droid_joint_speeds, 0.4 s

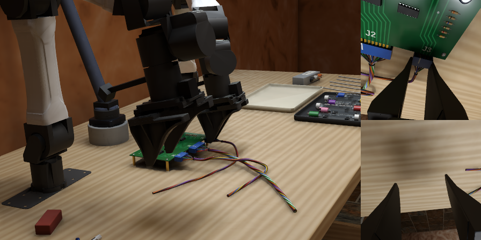R joints -4 -1 108 62 89 -5, 331 -323 109, 20 0 -98, 0 100 -1, 64. L joints 52 21 99 54 100 54, 276 14 33, 20 2 -98, -5 100 1, 24. Camera 764 -1059 400, -45 85 -27, 89 45 -5

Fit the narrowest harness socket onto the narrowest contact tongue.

[0.00, 0.00, 0.00, 0.00, 0.00, 0.00, 0.14, 0.00, 0.00, 0.00, 0.00, 0.00, 0.00, 0.47]
